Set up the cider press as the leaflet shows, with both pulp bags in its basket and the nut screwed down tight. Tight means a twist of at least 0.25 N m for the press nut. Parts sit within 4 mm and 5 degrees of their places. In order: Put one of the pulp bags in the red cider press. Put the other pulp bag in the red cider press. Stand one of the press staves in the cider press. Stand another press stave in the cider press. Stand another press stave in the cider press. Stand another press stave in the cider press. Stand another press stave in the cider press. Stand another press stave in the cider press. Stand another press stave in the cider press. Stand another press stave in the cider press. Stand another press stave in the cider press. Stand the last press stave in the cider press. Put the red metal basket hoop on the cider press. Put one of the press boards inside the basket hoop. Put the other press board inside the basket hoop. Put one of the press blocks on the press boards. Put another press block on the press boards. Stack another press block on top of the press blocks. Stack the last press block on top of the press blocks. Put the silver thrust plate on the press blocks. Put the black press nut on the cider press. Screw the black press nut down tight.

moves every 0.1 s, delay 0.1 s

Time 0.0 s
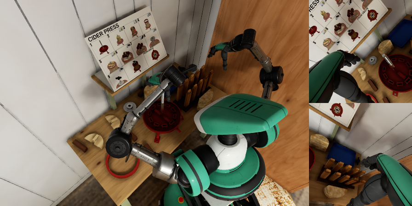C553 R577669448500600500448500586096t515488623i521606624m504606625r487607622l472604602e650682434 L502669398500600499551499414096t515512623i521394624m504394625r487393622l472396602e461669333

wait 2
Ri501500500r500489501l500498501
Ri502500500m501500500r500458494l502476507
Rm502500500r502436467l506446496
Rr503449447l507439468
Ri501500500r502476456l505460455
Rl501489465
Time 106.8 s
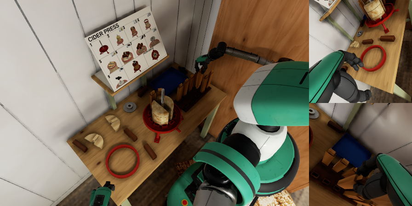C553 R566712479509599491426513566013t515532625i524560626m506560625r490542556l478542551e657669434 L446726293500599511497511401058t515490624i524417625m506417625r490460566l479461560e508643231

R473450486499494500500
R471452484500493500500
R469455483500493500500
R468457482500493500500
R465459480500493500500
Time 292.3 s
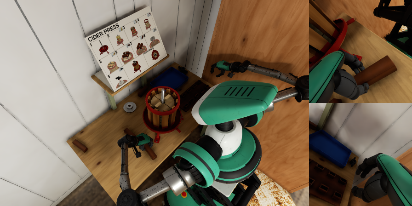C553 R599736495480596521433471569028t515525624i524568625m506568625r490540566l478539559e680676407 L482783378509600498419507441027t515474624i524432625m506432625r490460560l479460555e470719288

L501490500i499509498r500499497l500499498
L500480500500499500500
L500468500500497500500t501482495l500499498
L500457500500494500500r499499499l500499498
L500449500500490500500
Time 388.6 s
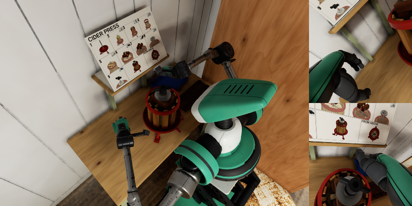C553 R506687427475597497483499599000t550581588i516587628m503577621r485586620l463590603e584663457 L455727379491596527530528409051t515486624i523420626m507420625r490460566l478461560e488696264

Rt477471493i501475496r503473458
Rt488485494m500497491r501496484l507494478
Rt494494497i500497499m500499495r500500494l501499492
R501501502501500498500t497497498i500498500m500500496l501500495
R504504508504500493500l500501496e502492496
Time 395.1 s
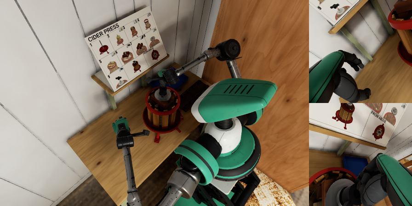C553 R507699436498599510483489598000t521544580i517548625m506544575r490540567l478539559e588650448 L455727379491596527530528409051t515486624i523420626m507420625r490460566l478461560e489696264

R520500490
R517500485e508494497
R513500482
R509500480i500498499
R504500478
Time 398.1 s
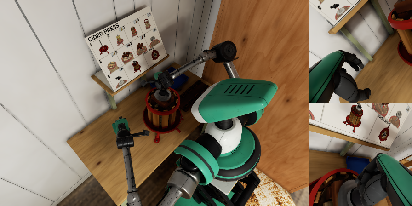C553 R501700434498599510483490598000t521544580i517546624m506544575r490540567l478539559e582650446 L455727379491596527530528409051t515486624i523420626m507420625r490460566l478461560e489696264

R522500504i499505502
R522500499
R522500495
R520500490
R517500485i500502501
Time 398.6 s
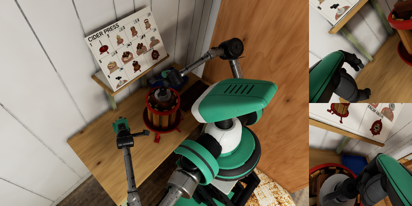C553 R511701434498599510483489598000t521544580i517552626m506544575r490540567l478539559e591649449 L455727379491596527530528409051t515486624i523420626m507420625r490460566l478461560e489696264

R513500481i500498500
R509499479
R503500478i500498499
R498500478i501495499e490493487
R493500479
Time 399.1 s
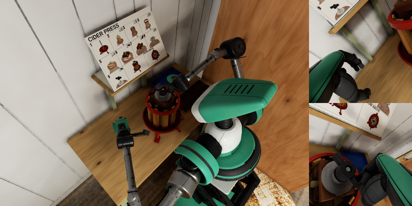C553 R516701425498599511483489598000t521544580i516553626m506544575r490540567l478539559e589647445 L455726379491596527530528409051t515486624i523420626m507420625r490460566l478461560e489696264

R489500480
R485500484i500496499
R481500488i500497499
R479500493i500497499
R478500498
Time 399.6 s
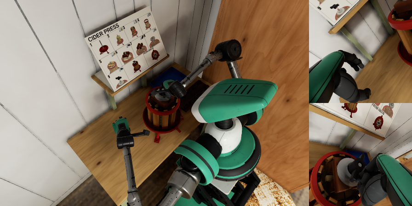C553 R509701417499599511483489598000t521544580i517547624m506544575r490540567l478539559e580646439 L455726379491596527530528409051t515486624i523420626m507420625r490460566l478461560e489696264

R478501504
R480501508
R482500513i500501500
R486500514e497502500
R492500510
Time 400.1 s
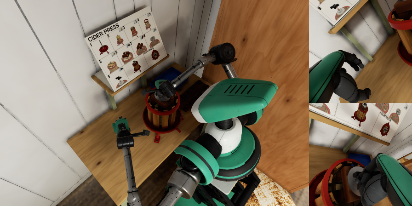C553 R499701420499599510483490598000t521544580i518545624m506544575r490540567l478539559e575649437 L455727379491596527530528409051t515486624i523420626m507420625r490460566l478461560e489696264

hold
Ri499505502
hold
R500500501i499503501
R499500503i499503501
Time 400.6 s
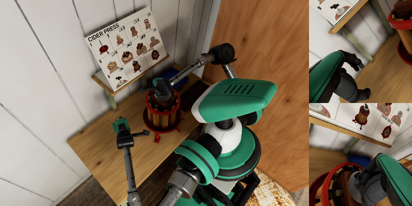C553 R497701421499599510483489598000t521544580i517547624m506544575r490540567l478539559e575648437 L455727379491596527530528409051t515486624i523420626m507420625r490460566l478461560e489696264

R499500505
R498500506
R499500507i499503501
R499500507
R499500507
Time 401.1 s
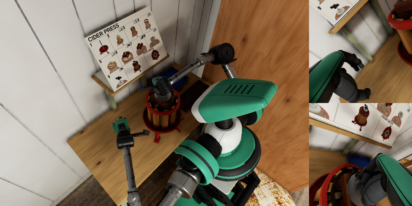C553 R497701424499599510483490598000t521544580i517548625m506544575r490540567l478539559e575649439 L455727379491596527530528409051t515486624i523420626m507420625r490460566l478461560e489696264

R499500506
R500500506
R501500506i500501500
R501500507
R502500506
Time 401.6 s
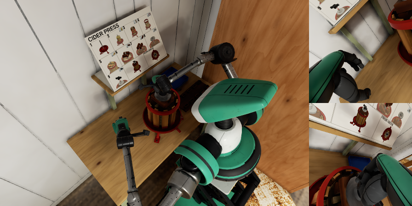C553 R497701427499599510483489598000t521544580i517548624m506544575r490540567l478539559e576649440 L455727379491596527530528409051t515486624i523420626m507420625r490460566l478461560e489696264

R502501506i499504501
R502501506i499504502
R502500506i499505502
R503500506i499502501
R503499506i500498499
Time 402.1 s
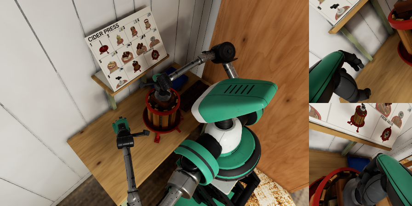C553 R497701430499599510483490598000t521544580i517551626m506544575r490540567l478539559e578650442 L455727379491596527530528409051t515486624i523420626m507420625r490460566l478461560e489696264

R504500505i500497499
R504499505i500498499
R505500505
R505499505i500501500
R506499505
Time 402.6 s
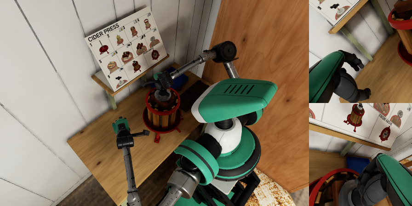C553 R499701433498599510483490598000t521544580i518544623m506544575r490540567l478539559e580650444 L455727379491596527530528409051t515486624i523420626m507420625r490460566l478461560e489696264

R506499504
R507500504i499503501
R507500504
R508500504i499504501
R509500504i499505502
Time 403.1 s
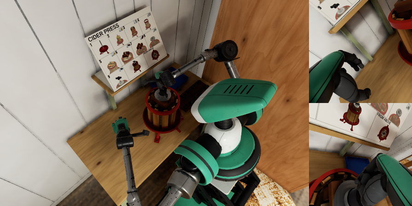C553 R501701434498599510483490598000t521543580i518544623m506544575r490540567l478539559e582650445 L454727379491596527530528409051t515486624i523420626m507420625r490460566l478461560e489696264

R510500504e508497501
R501499500e498500499
Ri498507502
Ri498508502
Ri498507502
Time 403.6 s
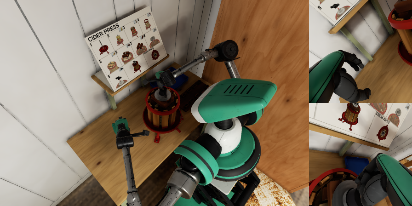C553 R501701435498599510483490598000t521544580i517546624m506544575r490540567l478539559e582650445 L455726379491596527530528409051t515486624i523420626m507420625r490460566l478461560e489696264

hold
Ri498508502
R500499501
R497497499
R496492496
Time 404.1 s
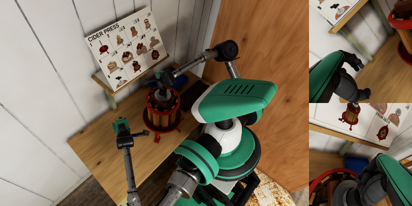C553 R501701435499599510483490598000t521544580i517549625m506544575r490540567l478539559e582650445 L455727379491596527530528409051t515486624i523420626m507420625r490460566l478461560e489696264

R496486495i499503501
R498479497i500499500
R500469499i500498499
R506466504
R520473513499498500500e525493507
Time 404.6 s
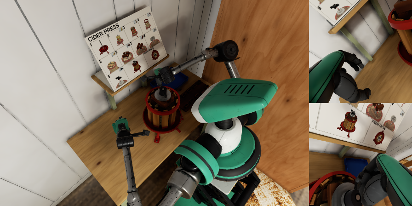C553 R500689434499599510483490598000t521544580i517548624m506544575r490540567l478539559e582648443 L455727379491596527530528409051t515486624i523420626m507420625r490460566l478461560e489696264

R534485522499496500500e540498519
R544494529499494500500e550505526
R547499532499494500500e554512528
R548499532498494499500e555516525
R547497531498494499500e554519521
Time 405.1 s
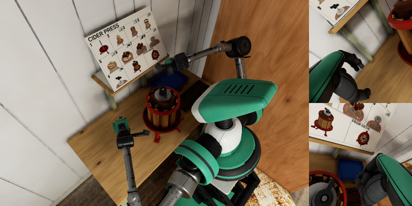C553 R518685446497600508475491596000t521544580i517548624m506544575r490540567l478539559e607651454 L455727379491596527530528409051t515486624i523420626m507420625r490460566l478461560e489696264

R548494531499494499500e553522516
R547492531499495499500e551524512
R545493530499495499500e545529511
R540493527499495499500e537531510
R533495522499496499500
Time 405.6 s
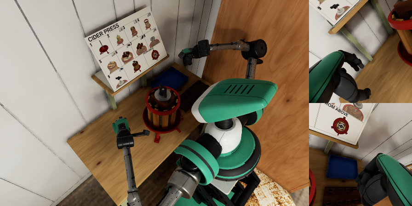C553 R542682461497600506465494594000t521544580i517548624m506544575r490540567l478539559e631665461 L455726379491596527530528409051t515486624i523420626m507420625r490460566l478461560e489696264

R523496515
R511497507500499499500
hold
hold
hold
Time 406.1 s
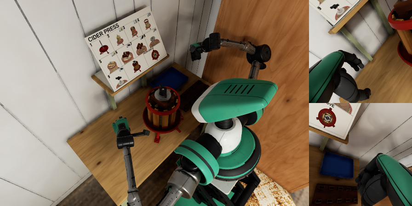C553 R550681467498600505462495592000t521544580i517548624m506544575r490540567l478539559e636669462 L455726379491596527530528409051t515486624i523420626m507420625r490460566l478461560e489696264

hold
hold
R500500500
hold
hold
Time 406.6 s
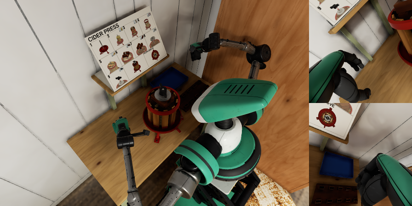C553 R550681467498600505462495593000t521544580i517548624m506544575r490540567l478539559e636669462 L455726379491596527530528409051t515486624i523420626m507420625r490460566l478461560e489696264

hold
hold
hold
hold
hold
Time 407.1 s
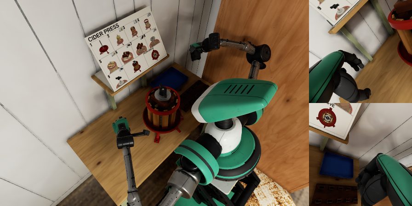C553 R550681467498600505462495593000t521544580i517548624m506544575r490540567l478539559e636669462 L455727379491596527530528409051t515486624i523420626m507420625r490460566l478461560e489696264

done
